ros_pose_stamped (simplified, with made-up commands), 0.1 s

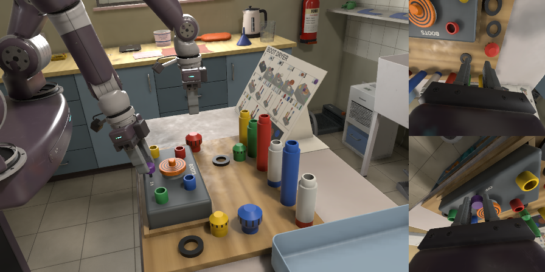R 312 4 116, 26 -11 -96, 40 92 0, 29. L 473 149 192, 0 0 -100, 11 99 0, 30. Base. Camera 333 -693 538, 17 87 -46, 97 -23 -7
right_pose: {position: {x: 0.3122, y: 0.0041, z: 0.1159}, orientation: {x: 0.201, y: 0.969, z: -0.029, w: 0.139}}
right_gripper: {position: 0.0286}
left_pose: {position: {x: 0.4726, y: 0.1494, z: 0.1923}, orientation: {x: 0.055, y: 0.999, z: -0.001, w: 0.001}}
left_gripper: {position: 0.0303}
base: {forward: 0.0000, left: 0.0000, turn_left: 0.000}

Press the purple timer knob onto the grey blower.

right_pose: {position: {x: 0.3126, y: 0.0039, z: 0.1042}, orientation: {x: 0.200, y: 0.970, z: -0.028, w: 0.139}}
right_gripper: {position: 0.0182}
left_pose: {position: {x: 0.4729, y: 0.1496, z: 0.1921}, orientation: {x: 0.055, y: 0.999, z: -0.001, w: 0.000}}
